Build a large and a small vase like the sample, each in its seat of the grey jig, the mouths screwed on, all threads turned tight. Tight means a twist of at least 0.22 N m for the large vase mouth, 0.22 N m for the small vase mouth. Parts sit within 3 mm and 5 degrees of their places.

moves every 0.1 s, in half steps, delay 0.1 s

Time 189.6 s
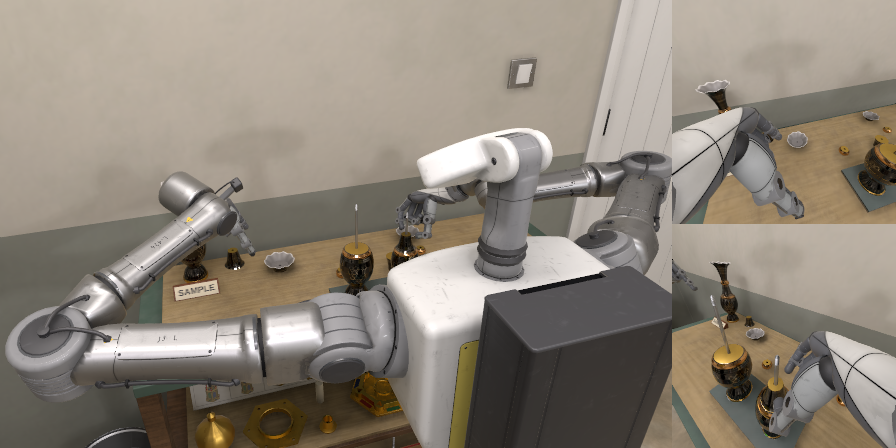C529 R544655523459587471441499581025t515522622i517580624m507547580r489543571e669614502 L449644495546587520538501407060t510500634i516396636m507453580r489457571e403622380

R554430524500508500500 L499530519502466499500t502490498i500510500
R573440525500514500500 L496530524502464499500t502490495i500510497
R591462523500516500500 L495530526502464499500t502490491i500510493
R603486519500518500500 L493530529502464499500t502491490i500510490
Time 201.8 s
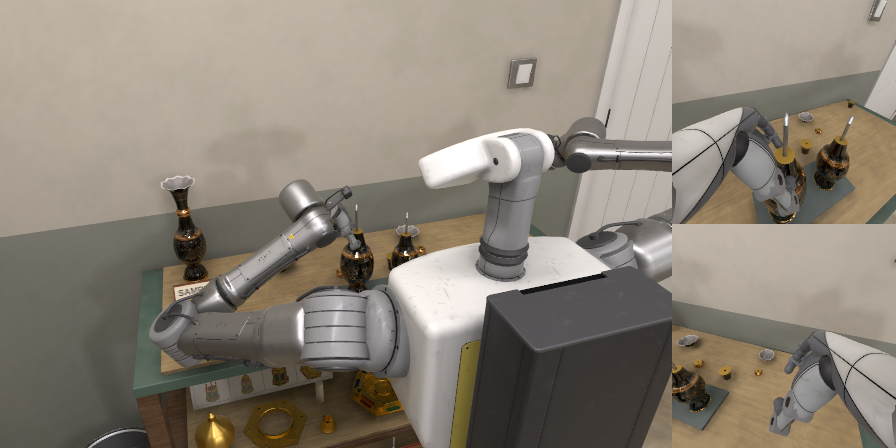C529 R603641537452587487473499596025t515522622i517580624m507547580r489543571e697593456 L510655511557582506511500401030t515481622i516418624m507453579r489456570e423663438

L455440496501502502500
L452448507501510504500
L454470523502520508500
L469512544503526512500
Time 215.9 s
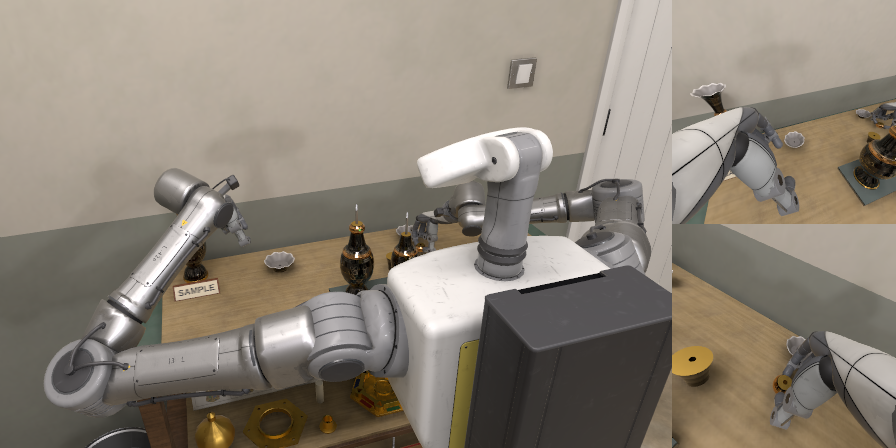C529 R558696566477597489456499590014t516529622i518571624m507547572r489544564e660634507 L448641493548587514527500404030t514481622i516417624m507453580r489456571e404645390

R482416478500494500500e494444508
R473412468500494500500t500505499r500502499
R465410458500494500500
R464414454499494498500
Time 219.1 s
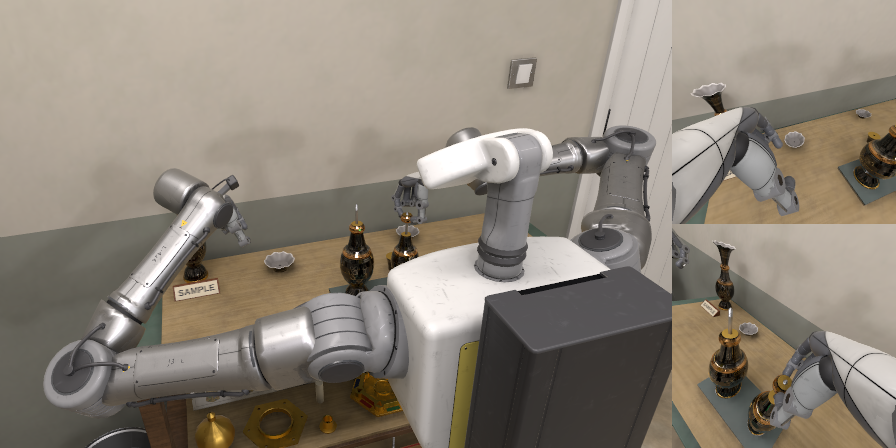C529 R540649520479597485442500581015t516529622i518571624m507548569r489546562e656605509 L448641493548587514527500404030t514481622i516417624m507453580r489456571e404645390

R501536498
R501522498t500504499i501497499e499512502
R503512497t500501500i500499500
R503504497t500499500i500501500
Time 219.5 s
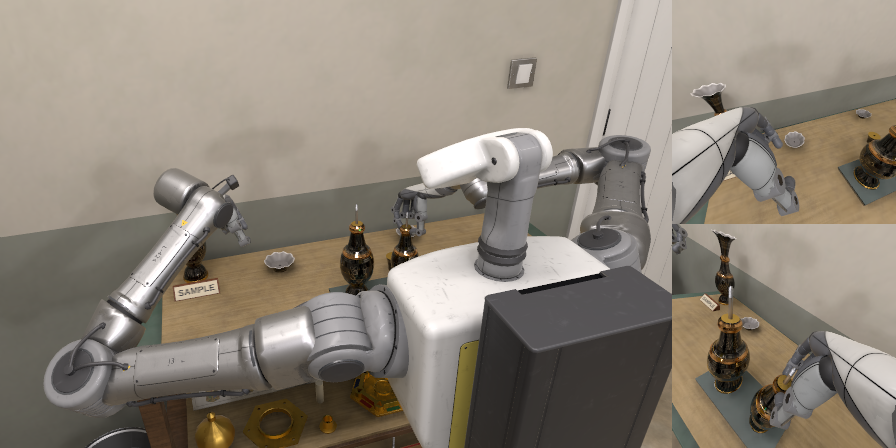C529 R540657520479597485442500581015t516528622i518571624m507548569r489546562e656611509 L448641493548587514527500404030t514481622i516417624m507453580r489456571e404645390

hold
R502498499t500499500
Rt500499500i500501500
Rt499497500i499503500
Rt499493500i499508500m500499503r500499503
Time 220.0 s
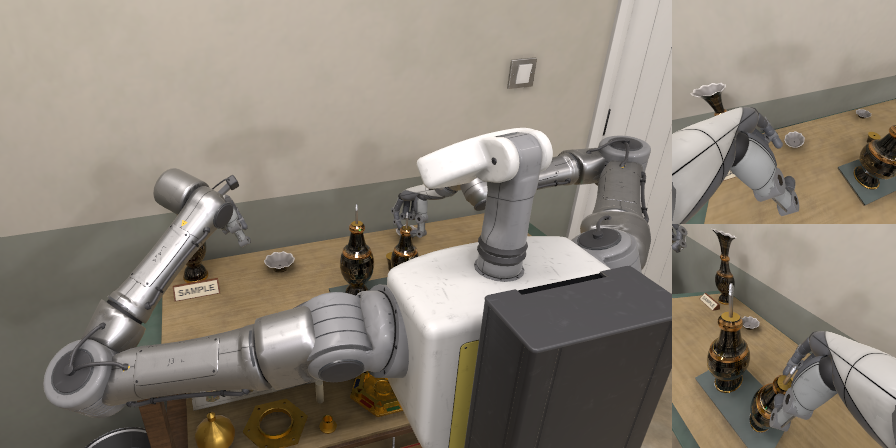C529 R540657520479597485442500581018t516526622i518573624m507548569r489546562e656611510 L448641493548587514527500404030t514481622i516417624m507453580r489456571e404645390

Rm500499506r500499505
Rt499497500m500499508r500498507
Rm500500506
R502496499t500499500i500501500m500500504r500499504
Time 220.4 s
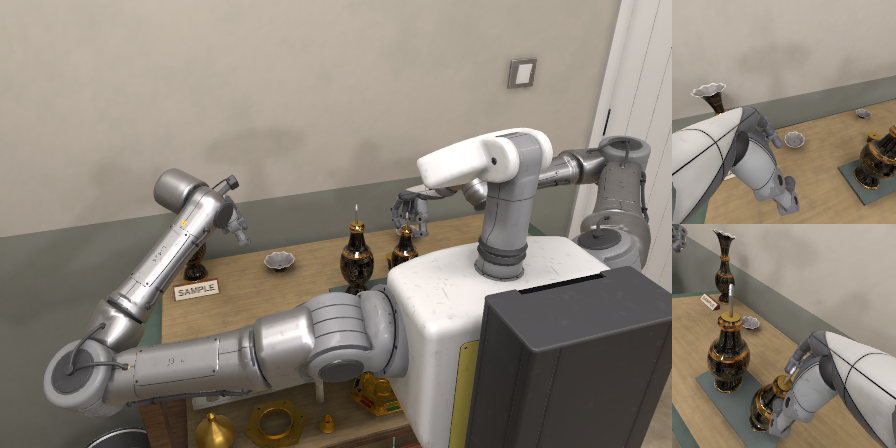C529 R540657520479597485442500581026t515521622i517580624m507547577r489544569e656611510 L448641493548587514527500404030t514481622i516417624m507453580r489456571e404645390

R507478502t499496502i499504502m500500503
R512458505
R516438506
R518430512i500501500
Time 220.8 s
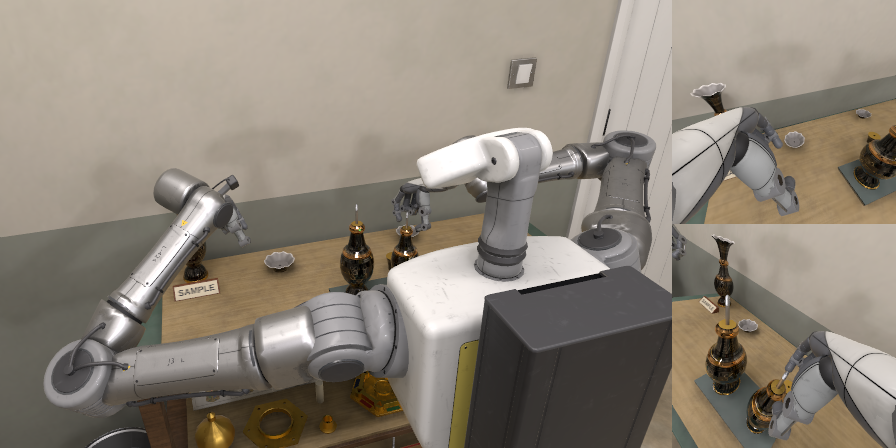C529 R542651521479597485442500581032t514517624i516584626m507547580r489544571e657608508 L448641493548587514527500404030t514481622i516417624m507453580r489456571e404645390

R521452525501496502500
R523488539499492502500
R515534548497490503500
R504568553497488503500
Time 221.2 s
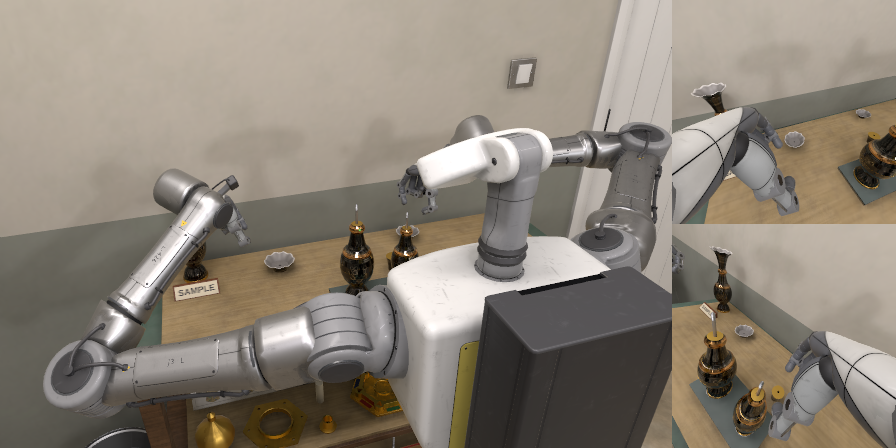C529 R546644528479596484438500579032t514517624i516584626m507547580r489544571e661603505 L448641493548587514527500404030t514481622i516417624m507453580r489456571e404645390

R495582555499486502500e490548515
R489582557499484502500e482542517
R484578561497480505500e471548523
R481576559497478505500e461550525
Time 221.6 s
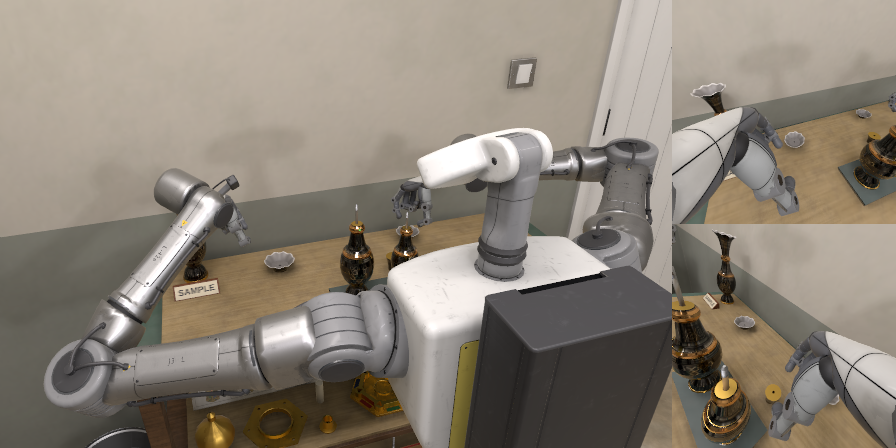C529 R543664542479595477428501569033t514517624i516584626m507547580r489544571e658614509 L448641493548587514527500404030t514481622i516417624m507453580r489456571e404645390

R481574551499480504500e459546524
R481572536499480504500e464544520
R486558516499484504500
R490546501499490502500
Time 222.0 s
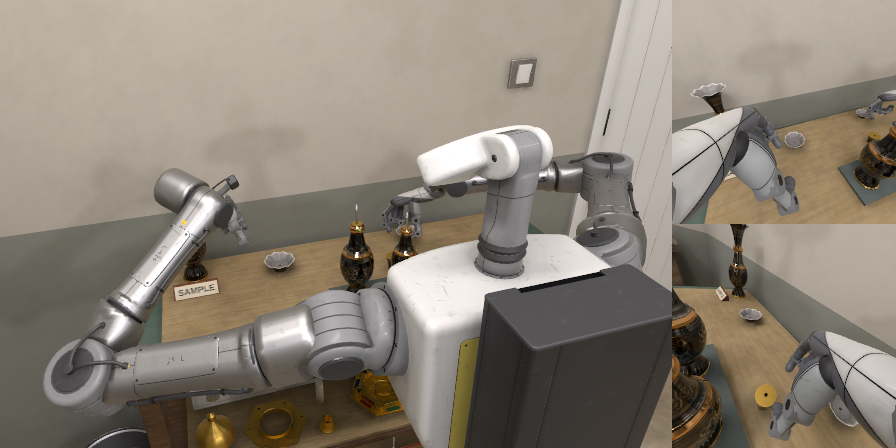C529 R540678550481594473419500559033t514517624i516584626m507547580r489544571e652621512 L448641493548587513527500404030t514481622i516417624m507453580r489456571e404644390

R497524497
hold
R501498498
hold
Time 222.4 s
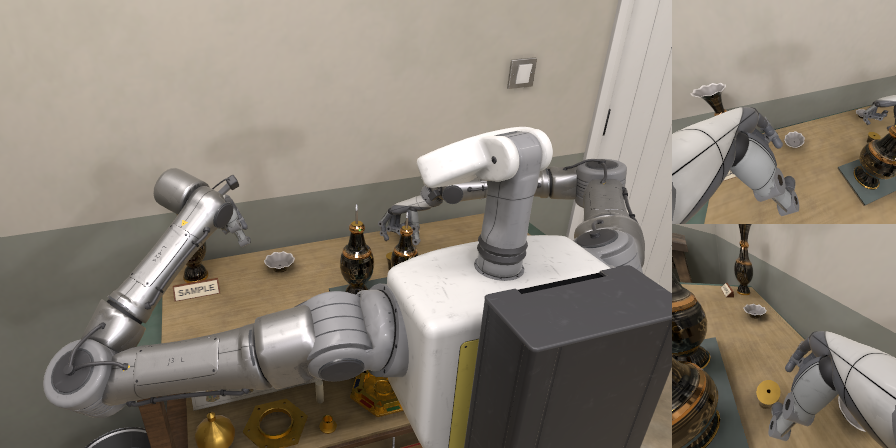C529 R539682550481594472417500556033t514517624i516584626m507547580r489544571e650625513 L448641493548587514527500404030t514481622i516417624m507453580r489456571e404645390

R499502498
R498518492
R494534487
R494544485
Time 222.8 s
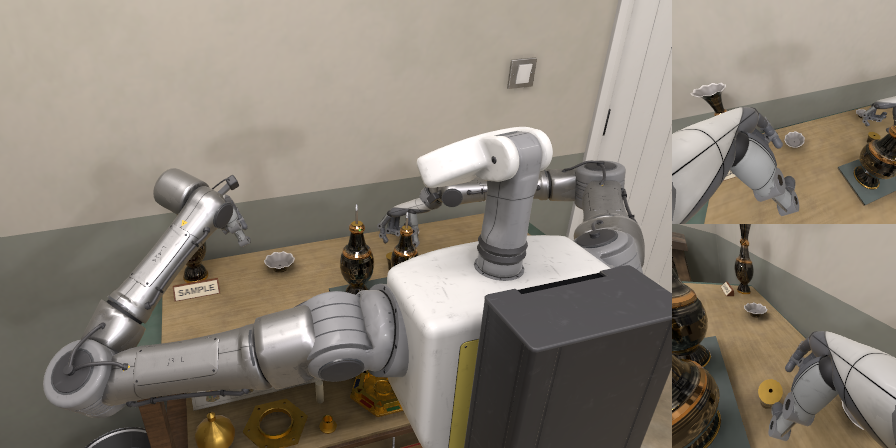C529 R538685549481594472418500557033t514517624i516584626m507547580r489544571e650626513 L448641493548587514527500404030t514481622i516417624m507453580r489456571e404645390

R494546485
R494538487
R495524491t500502498i500499498
R498512494t501505498i501495498
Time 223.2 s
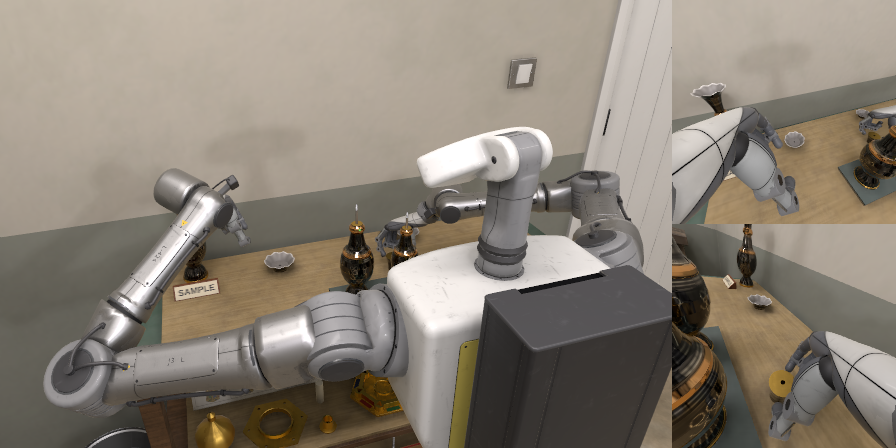C529 R536694546481594472417500556032t514517624i516584626m507547580r489544571e649632513 L448641493548587514527500404030t514481622i516417624m507453580r489456571e404645390

R501504496
Ri500496499
Ri500495500
Rt500501500i500495500
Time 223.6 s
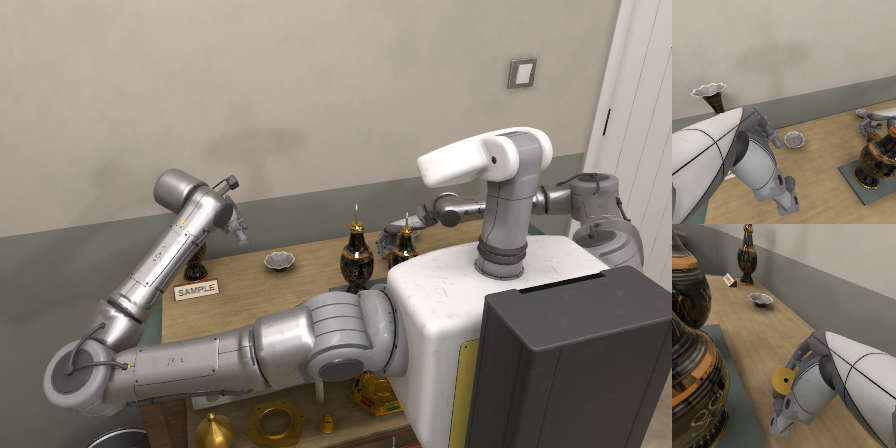C529 R536695546481594472418500557025t515522622i517579623m507547580r489544571e649634513 L448641493548587514527500404030t514481622i516417624m507453580r489456571e404645390

Rt500502500i500495500
Rt501503500i501495500
Rt501505500i501495500
Rt500501500i500499500
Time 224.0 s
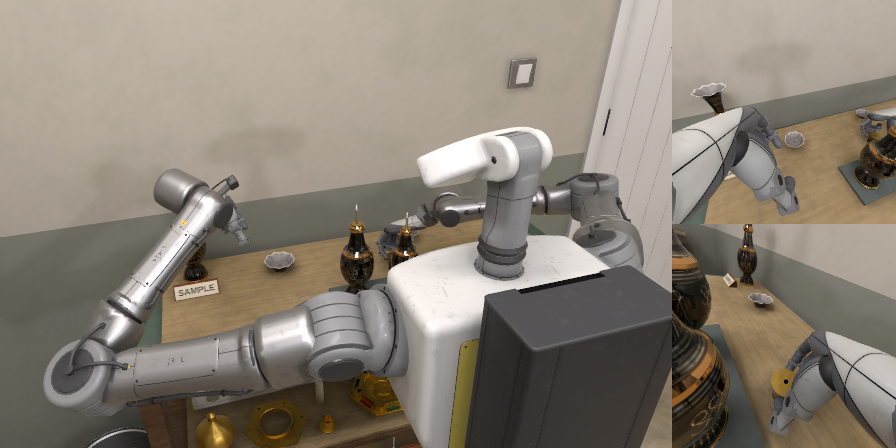C529 R536695546481594472418500557021t515523622i517574624m507547580r489544571e649633513 L448641493548587514527500404030t514481622i516417624m507453580r489456571e404645390

Rt500503499i500497498m500500499
Rt500506498i500494497m500500496r500500497
Rt500506499i501494498
R502496499t500506499m500500496r500500497
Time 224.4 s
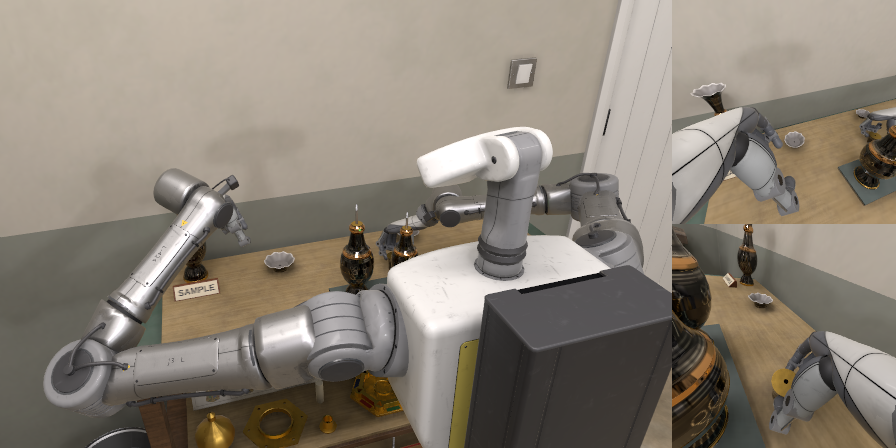C529 R536695546481594472418500557019t515524622i518573623m507547578r489544569e649633513 L448641493548587514527500404030t514481622i516417624m507453580r489456571e404645390

R502480499t500506499m500500497r500500497
R501460498t500506499m500500497r500500497e497470505
R498436494500504500500t500505499i501494498m500500497r500500497e499458504
R494416493500508500500t500505499m500500497r500501497
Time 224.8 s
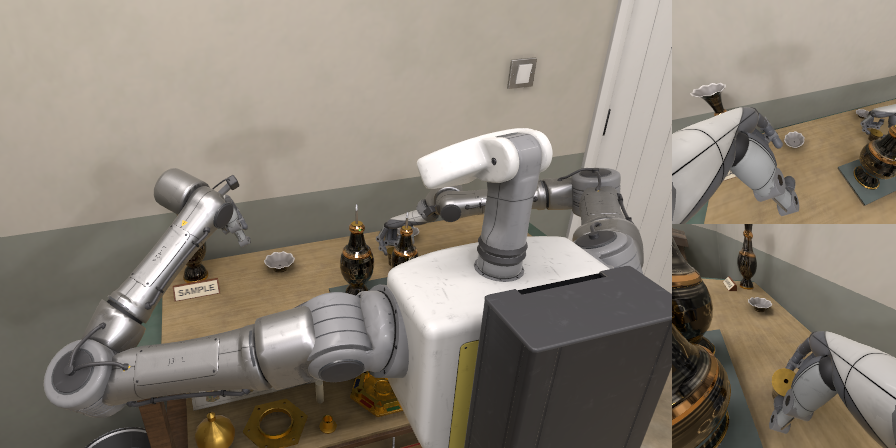C529 R536690546480594472418500557019t515525622i518573623m507547574r489544565e649630514 L448641493548587514527500404030t514481622i516417624m507453580r489456571e404645390

R484402488500508500500
R476398482500508500500t500505499m500500497r500501497
R469400477500506500500
R466400474500506500500
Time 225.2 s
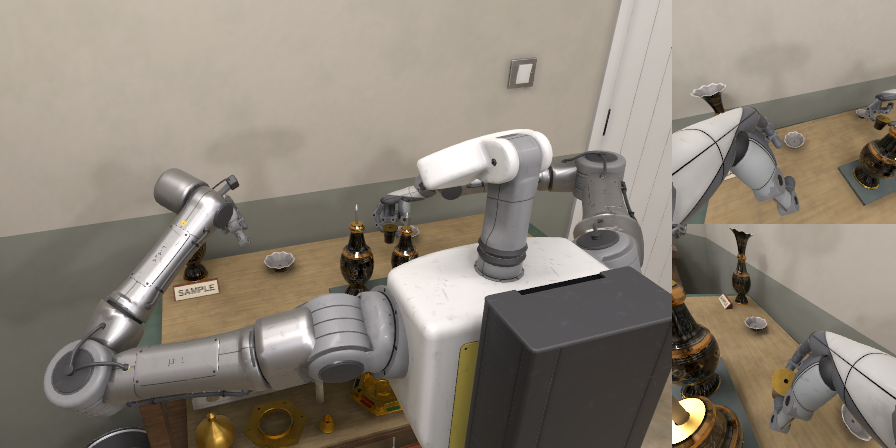C529 R531666543478594474422499562019t515525622i518573623m507547570r489545561e647618514 L448641493548587514527500404030t514481622i516417624m507453580r489456571e404645390

R464400468500508500500t500505499m500501498r499501499
R463402464500510500500e471446506
R464404460500516500500e466440503
R465406456500520500500
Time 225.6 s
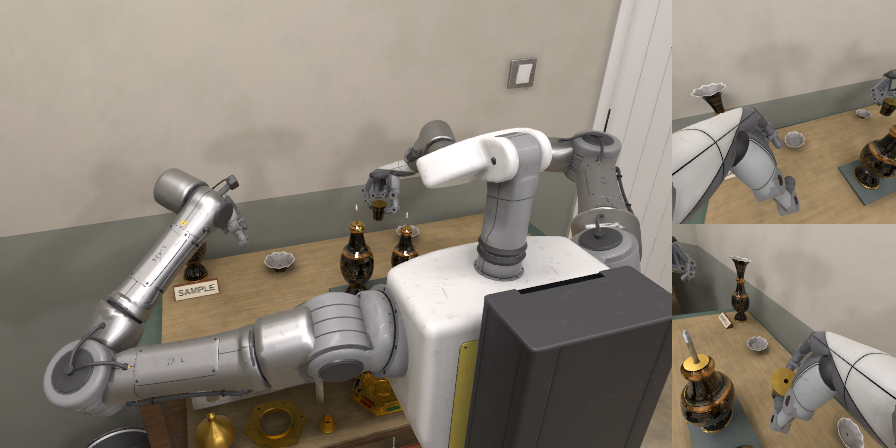C529 R523648537477594475426500568019t515525622i518573623m507548568r489546561e643610515 L448641493548587513527500404030t514481622i516417624m507453580r489456571e404645390

R468410451500522500500
R469410446500526500500
R470416438500528500500
R471426431500528500500
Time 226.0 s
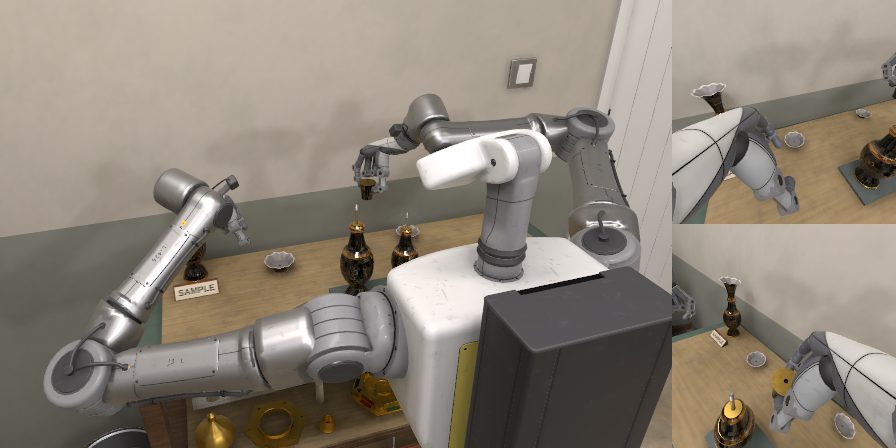C529 R515626524472594481442500582019t515525622i518573623m507548568r488546560e633593515 L448641493548587513527500404030t514481622i516417624m507453580r489456571e404645390

R475450430500524500500
R480478435500518500500
R490506457500512500500e473484499
R499524482500506500500
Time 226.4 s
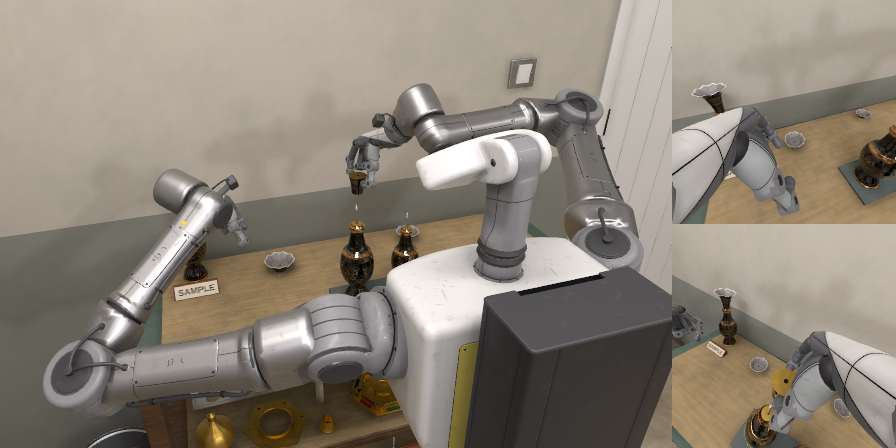C529 R510620512469594485454499589019t515525622i518573623m507548568r488546560e626586514 L448641493548587514527500404030t514481622i516417624m507453580r489456571e404645390

R502520493
hold
R501498498500500500500
hold
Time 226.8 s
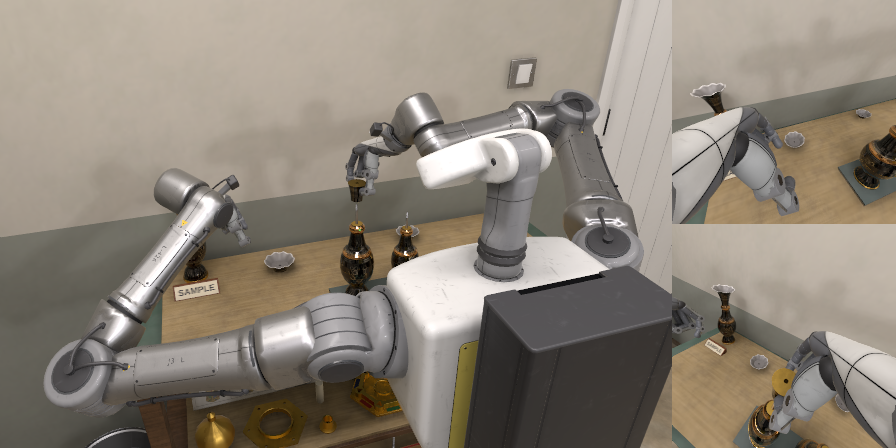C529 R509624511469594486456499590019t515525622i518573623m507548568r488546560e624587514 L448641493548587514527500404030t514481622i516417624m507453580r489456571e404645390

R502500499
R502508499
R502516499
R502518499
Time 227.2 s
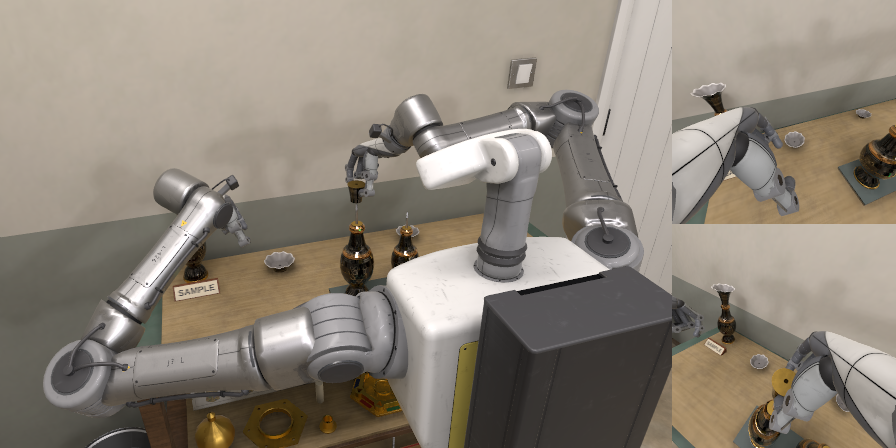C529 R509625511469594485456500590019t515525622i518573623m507548568r488546560e624587514 L448641493548587514527500404030t514481622i516417624m507453580r489456571e404645390

R502516499
hold
hold
hold
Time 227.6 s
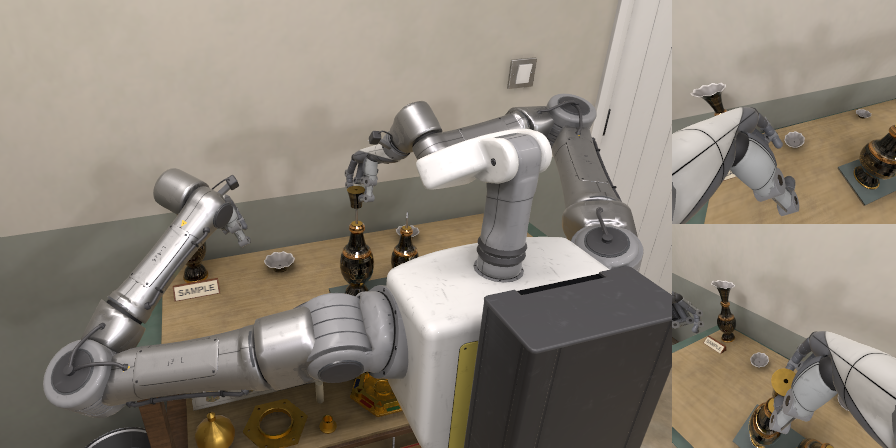C529 R509628511469594486456499590019t515525622i518573623m507548568r488546560e624589515 L448641493548587514527500404030t514481622i516417624m507453580r489456571e404645390

R504518499
R504536499
R501542498
R501538498
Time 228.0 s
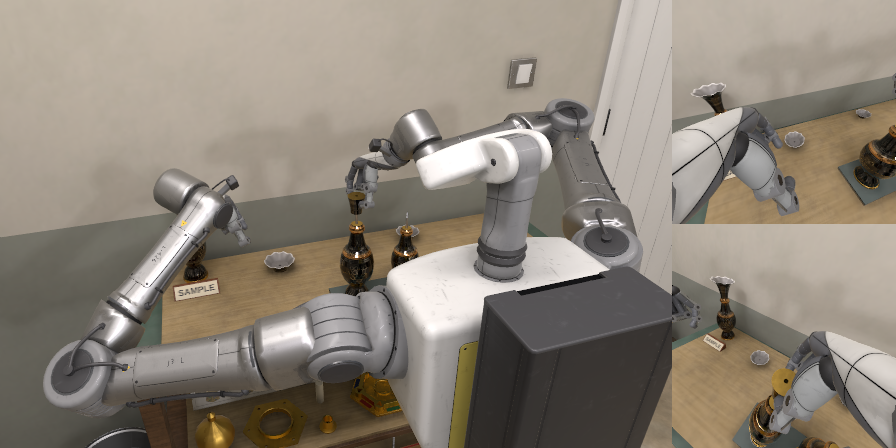C529 R509634511469594485456500590019t515525622i518573623m507548568r488546560e624594517 L448641493548587514527500404030t514481622i516417624m507453580r489456571e404645390

R503528497
R504518499t500504500i501496499m500501500
R502510499t500501500i500498500m500501500
Rt500499500i500501500m500499500
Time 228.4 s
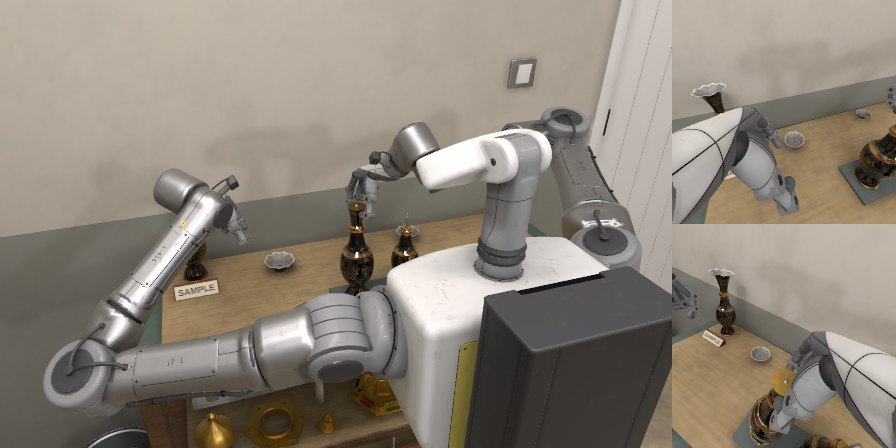C529 R509639511469594486456500590020t515524622i518573623m507548568r488546560e624597517 L448641493548587514527500404030t514481622i516417624m507453580r489456571e404645390

Rm500499500
R503498497t500499500
Ri500501500
Rt499497500i499503500
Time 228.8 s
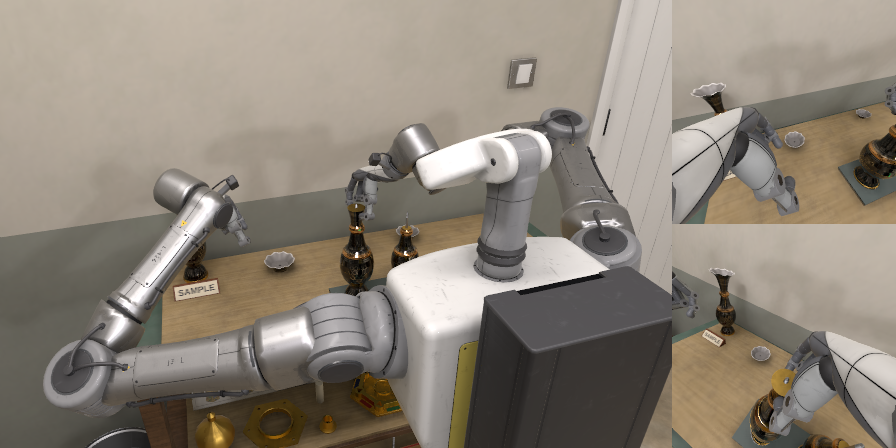C529 R509639511469594486456499590022t515523622i518574623m507548568r488546560e623597518 L448641493548587514527500404030t514481622i516417624m507453580r489456571e404645390

Rt499494502i499509500m500500504r500499503
Rt499493504i499509502m500499506r501498506
Rt499496502m500498508r501497507
Rt500499500m500500507r500499506
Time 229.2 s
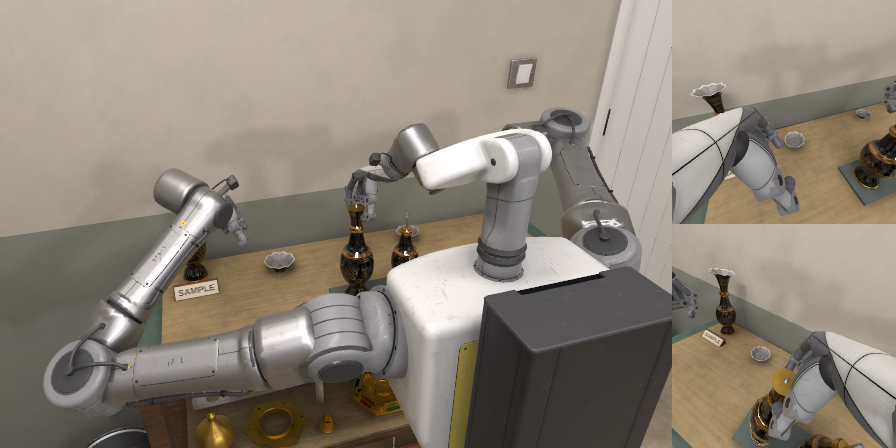C529 R509639511469594486456499590032t514516625i516583625m507547572r489544565e624597518 L448641493548587514527500404030t514481622i516417624m507453580r489456571e404645390

R504496499m500501506r500500505
R509478502r500500503e507482494
R516454506t501502498i500499498m500500502r500500502
R525432510t500501500i500499500
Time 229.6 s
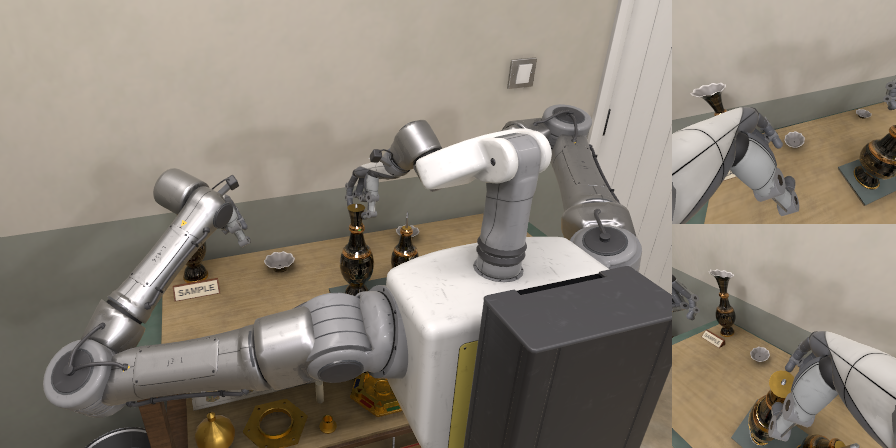C529 R510636512469594486456499590033t514517624i516584625m507547579r489544571e624595517 L448641493548587514527500404030t514481622i516417624m507453580r489456571e404645390

R533422514t500504500i500496500m500500499r500500499
R550434530t500501499i500498499m500500501r500500501
R567458546t500500501i500499499m500500501r501500500
R578494557t500502501i501497499m500500498r500500498
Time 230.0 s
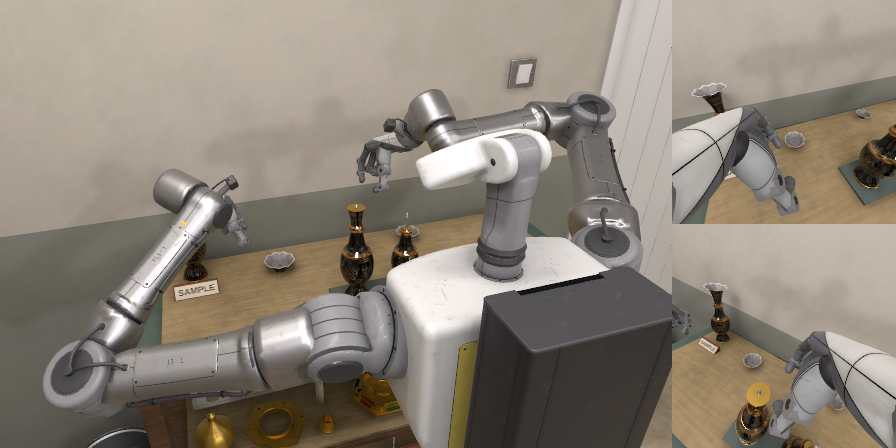C529 R520622518469594486456499590029t514519623i516581624m507547580r489544571e637588512 L448641493548586514527500404030t514481622i516417624m507453580r489456571e404645390

R583520562t500501499i500500499m499500500r500499500e582524480
R582536564t500501499i500497499m500500499r499500500e577530479
R580540563t500500498i499502500m500500501r500500502e571534478
R580542563500502500500e564532476
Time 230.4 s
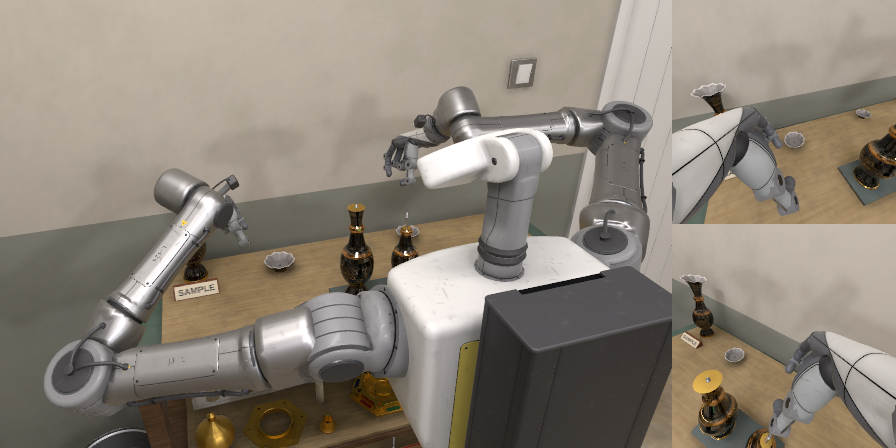C529 R536627531469594485456500590026t515520623i517579623m506547579r489543571e650592508 L448641493548587514527500404030t514481622i516417624m507453580r489456571e404645390

R580542563i500502500m500500501
R580542563
R580544563
R580542563
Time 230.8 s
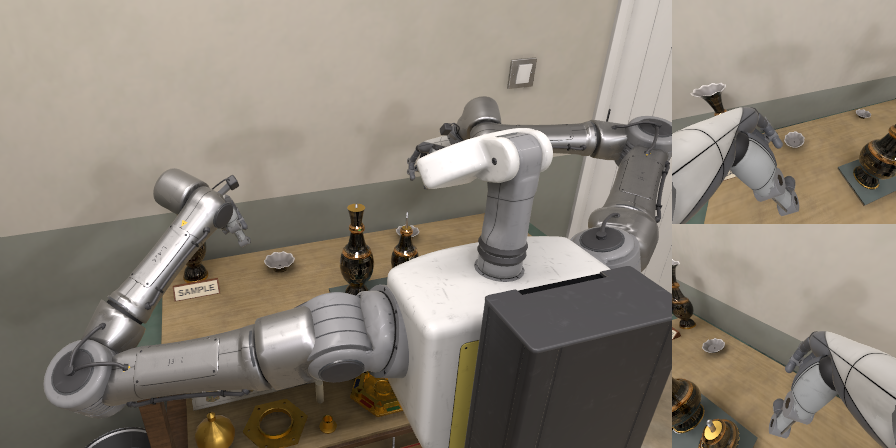C529 R555638546469594485456500590027t515521622i517581623m507547580r489543572e666600501 L448641493548587514527500404030t514481622i516417624m507453580r489456571e404645390

R580542563
R582540563
R582540563e526512480
R580538563e517510487
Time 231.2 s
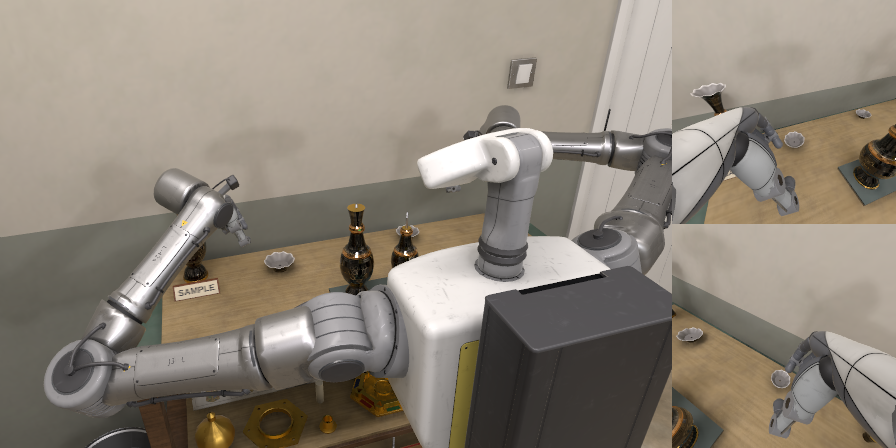C529 R570646559469594485456500590027t515521622i517581623m507547580r489543572e673604497 L448641493548587514527500404030t514481622i516417624m507453580r489456571e404645390

R580538563e512514492
R580538563e509516495
R580536563
R582534563
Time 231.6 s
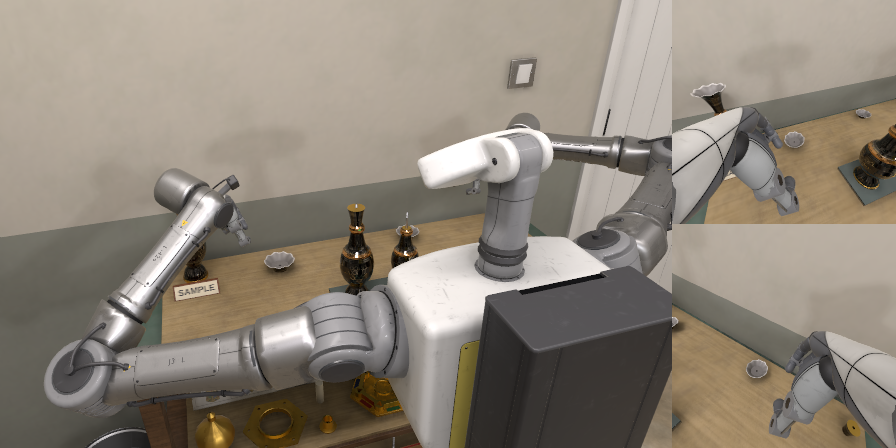C529 R587654573469594485456500590027t515521622i517581623m507547580r489543572e676606494 L448641493548587514527500404030t514481622i516417624m507453580r489456571e404645390

R582534564
R580532565
R580534563
R580534563
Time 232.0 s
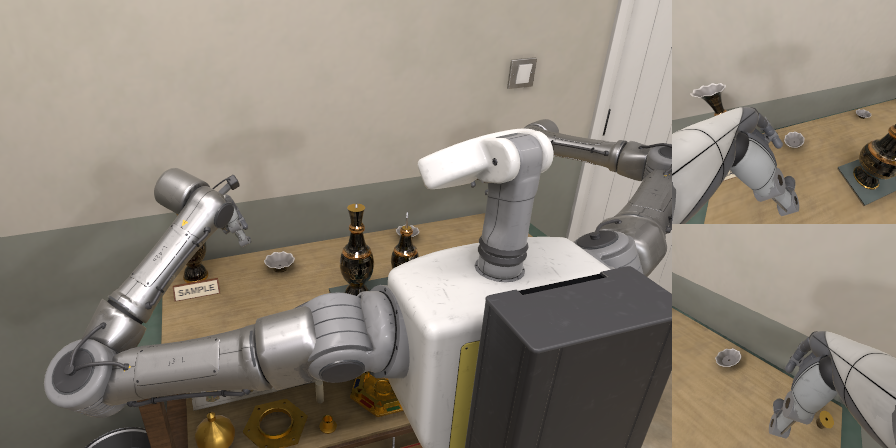C529 R605662588469594485456500590027t515521622i517581623m507547580r489543572e676611495 L448641493548587514527500404030t514481622i516417624m507453580r489456571e404645390

R580534563e471526529
R580536563
R577538562
R567546556
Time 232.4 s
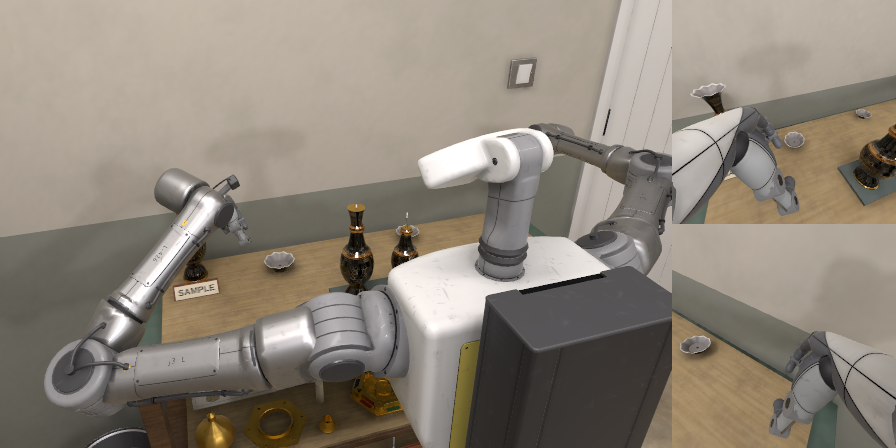C529 R622670602468594485456500590027t515521622i517581623m507547580r489543572e671617501 L448641493548587514527500404030t514481622i516417624m507453580r489456571e404645390

R555550547
R530552527
R509546510
R502526499
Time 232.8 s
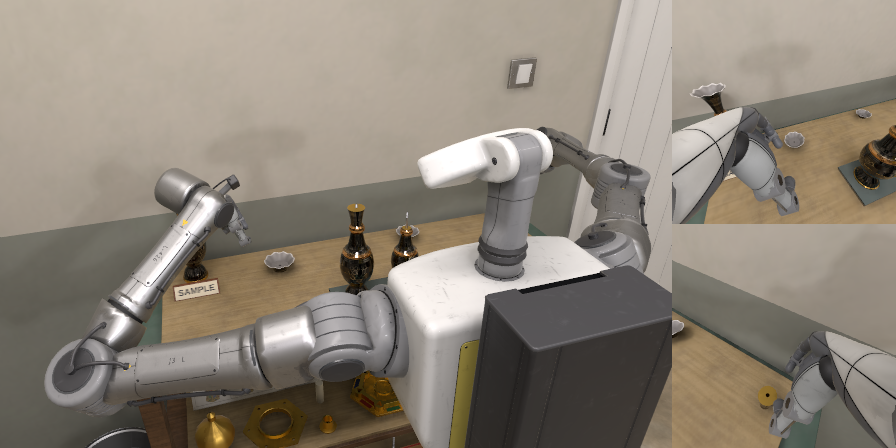C529 R632683611468594485456500590027t515521622i517581623m507547580r489543572e658627509 L448641494548587513527500404030t514481622i516417624m507453580r489456571e404645390

hold
R499498496
hold
hold
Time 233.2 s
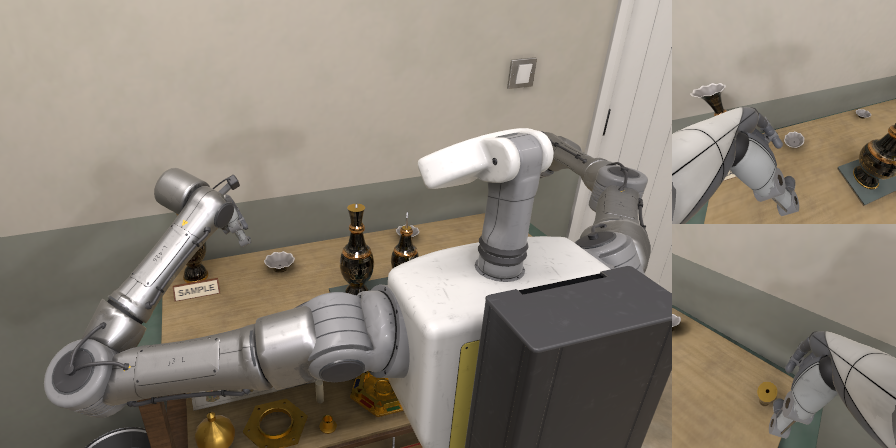C529 R632684611469594486457499590027t515521622i517581623m507547580r489543572e658628509 L448641493548587514527500404030t514481622i516417624m507453580r489456571e404645390

hold
hold
R497496497
hold
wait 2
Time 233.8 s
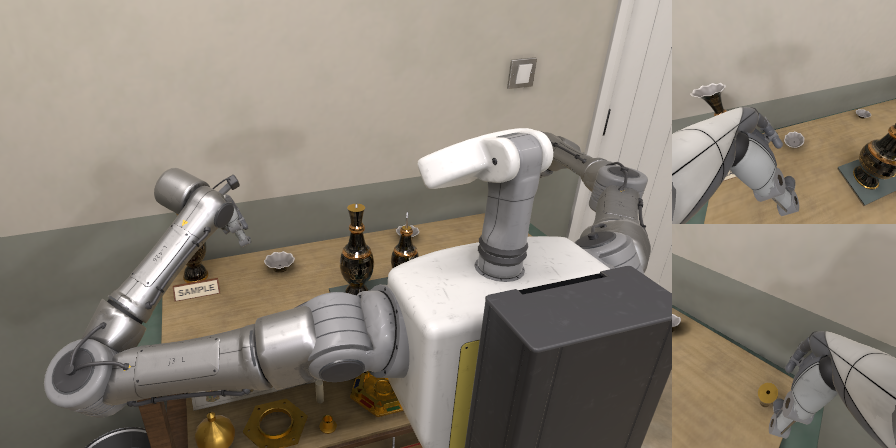C529 R631684611469594486457499590027t515521622i517581623m507547580r489543572e658628509 L448641493548587514527500404030t514481622i516417624m507453580r489456571e404645390

R494516493
R487536491
R485546490
R485544490e495520504
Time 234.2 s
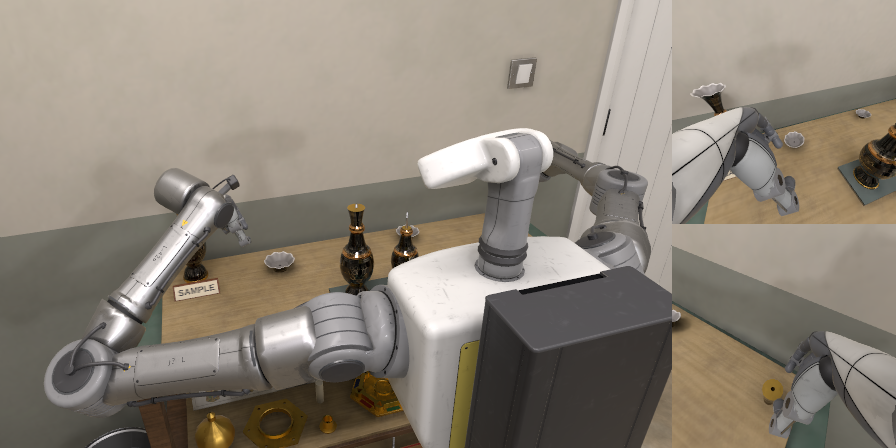C529 R629689610469594486457500590027t515521622i517581623m507547580r489543572e659630509 L448641493548587514527500404030t514481622i516417624m507453580r489456571e404645390

R487536489e495514504
R492522492t500501500i500499500
R496510495t501505500i501495500
R499504496
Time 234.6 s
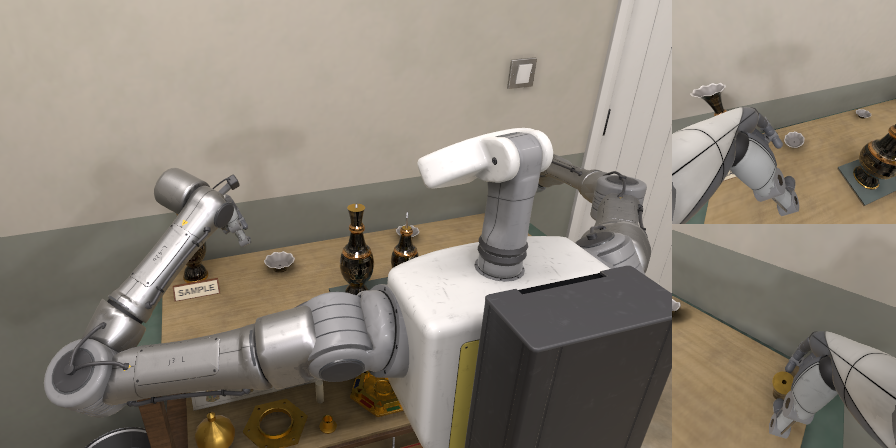C529 R627696609469594486457500590027t515521622i517581623m507547580r489543572e659633508 L448641493548587514527500404030t514481622i516417624m507453580r489456571e404645390

Ri500496500
Rt501504500i500496500
Rt501504500i500496500
Rt501504500i501496500
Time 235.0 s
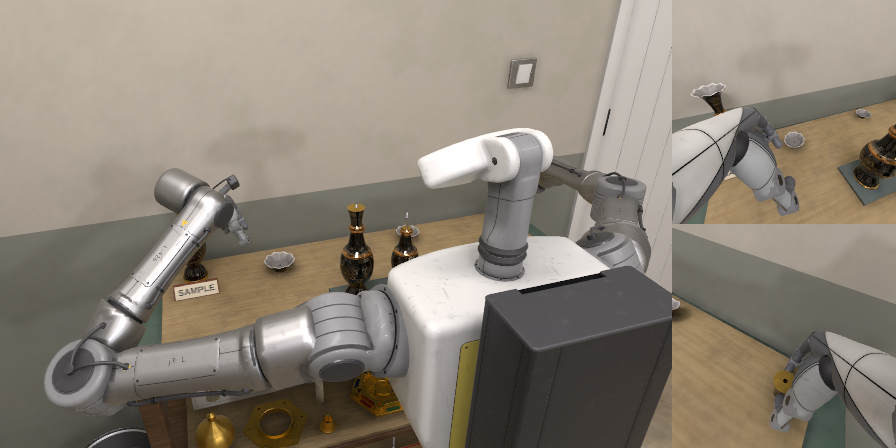C529 R627697609469594486457499590018t516527622i517575623m507547580r489543572e659633508 L448641493548587514527500404030t514481622i516417624m507453580r489456571e404645390

Rt501504500i501496500
Rt500501500i500499500
Rt500503499i500497499m500500498r500500498
Rt500505499i500495498m500500496r500500497
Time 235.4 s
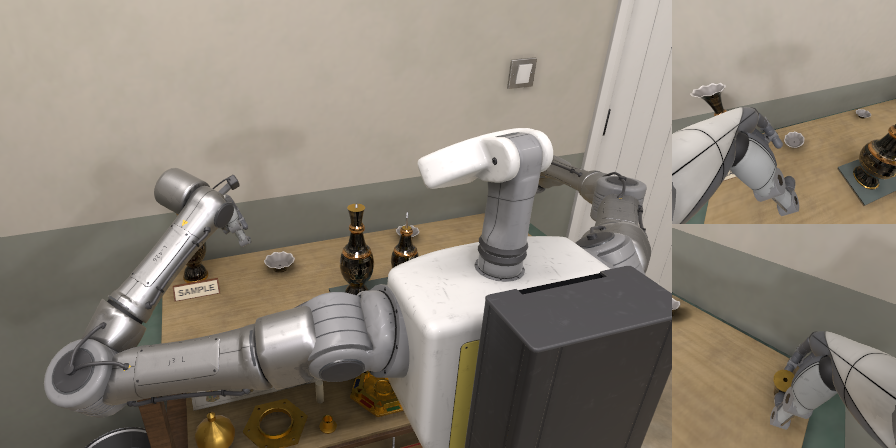C529 R627697609469594486457499590015t516529622i518573624m507547580r489543572e659633508 L448641493548587514527500404030t514481622i516417624m507453580r489456571e404645390

Rt500505499r500500497
Rt500506499i501494498m500500497r500500497
R499494496t500506499m500500497r500500497
R499480496t500505499m500500497r500500497
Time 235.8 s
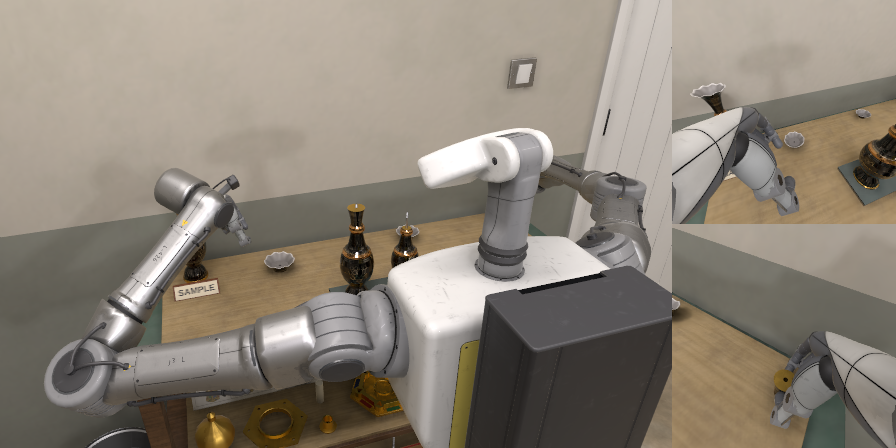C529 R627697609469594486457500590014t516530622i518572623m507547576r489543568e659633508 L448641493548587514527500404030t514481622i516417624m507453580r489456571e404645390

R499462496t500505499m500500497r500500497
R490444486500498500500t500505499m500500497r500501497
R476434473
R461434457500496500500t500505499m500500497r500501497
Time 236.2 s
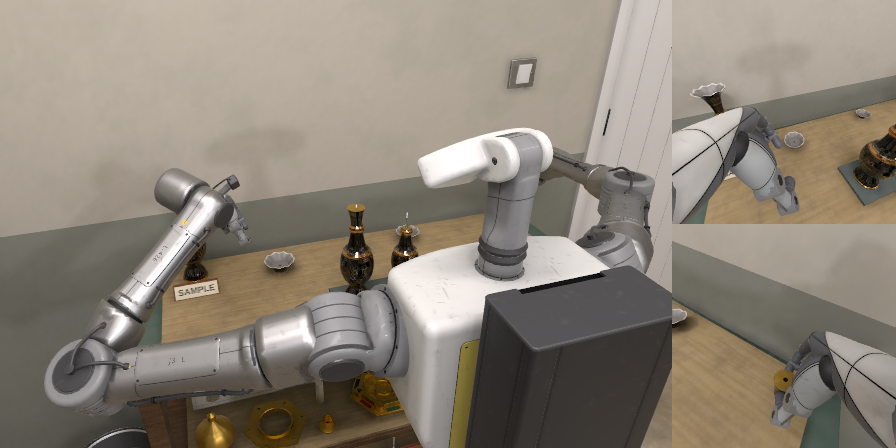C529 R625688607469594485456500590014t516530622i518572623m507547572r489544564e662630507 L448641493548587513527500404030t514481622i516417624m507453580r489456571e404645390

R447440442e542454472
R438448434500496500500m500501497r500501498e538454471
R433454431e530462475
R433460429499496502500e523470479
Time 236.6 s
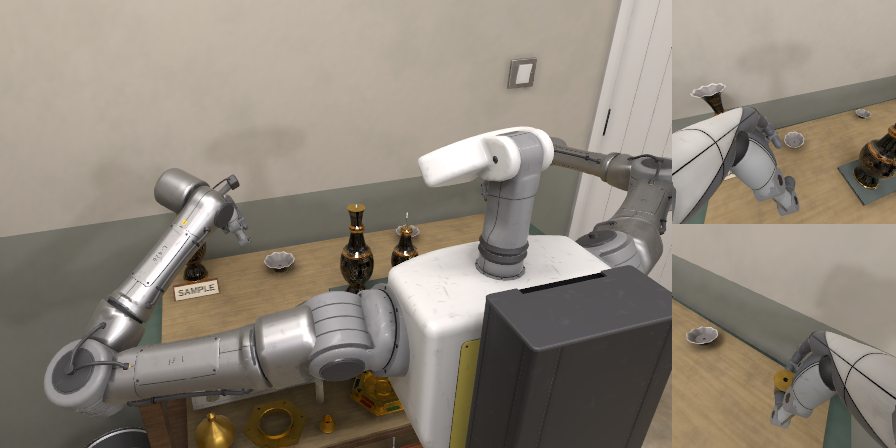C529 R614676595470594485454499589014t516529622i518572623m507548569r489545561e672619500 L449641493548587513527500404030t514481622i516417624m507453580r489456571e404645390

R431458430499494502500m500501499r500501499
R433460429
R433458429500496500500
R435458429498496501500
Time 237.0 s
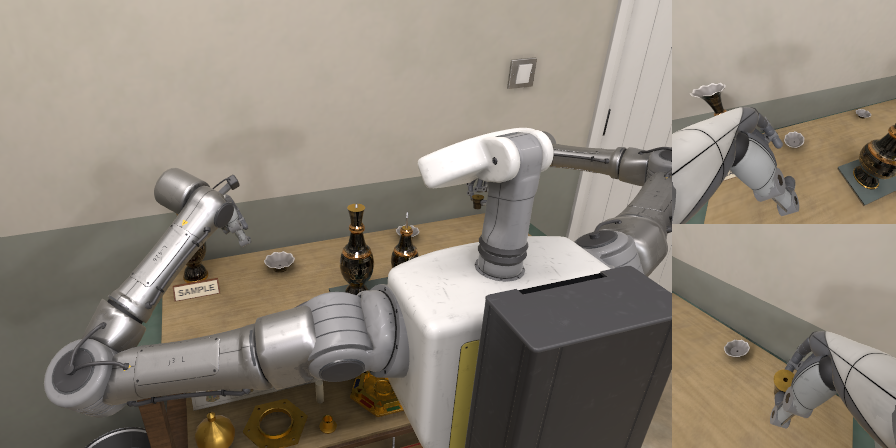C529 R597667578471594484451499587015t516529622i518572623m507549567r489546560e678611493 L448641493548587513527500404030t514481622i516417624m507453580r489456571e404645390

R433458431499496502500
R433458431499496502500
R435458431498494501500e492476502
R436454433
